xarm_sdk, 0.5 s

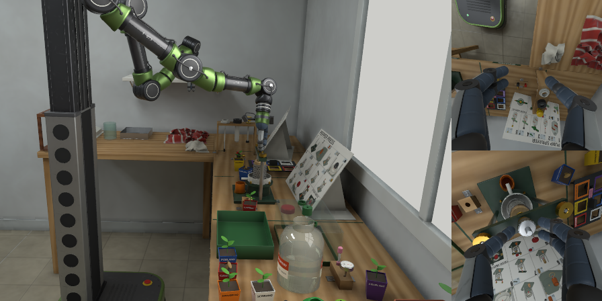R 669 -11 1030, 4 22 -97, 20 95 23, 37, tips 0 -28 145, 12 26 147, -12 26 146. L 335 542 1195, 0 0 -100, -3 100 0, 60, tips 0 39 145, 12 -38 147, -12 -38 146. Base. Camera 490 -1621 1451, 2 96 -27, 100 -1 3
right.set_servo_cartesian([669.1, -10.7, 1030.3, 166.8, -0.2, 168.4])
right.set_gripper_position(247)
right.move_thumb(0.0, -27.7, 145.5)
right.move_index(11.5, 26.1, 146.6)
right.move_middle(-11.5, 26.1, 146.1)
left.set_servo_cartesian([335.1, 541.6, 1194.9, 180.0, 0.3, -178.3])
left.set_gripper_position(405)
left.move_thumb(0.0, 39.4, 145.5)
left.move_index(11.5, -37.5, 146.8)
left.move_middle(-11.5, -38.0, 146.3)
base.move(0.0, 0.0, 0.0)

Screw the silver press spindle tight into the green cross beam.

right.set_servo_cartesian([671.1, -9.8, 1029.7, 167.2, 0.3, 245.7])
right.set_gripper_position(244)
right.move_thumb(0.0, -27.6, 145.5)
right.move_index(11.5, 26.3, 146.7)
right.move_middle(-11.5, 26.3, 146.1)
left.set_gripper_position(408)
left.move_index(11.5, -37.8, 146.4)
left.move_middle(-11.5, -38.7, 146.2)
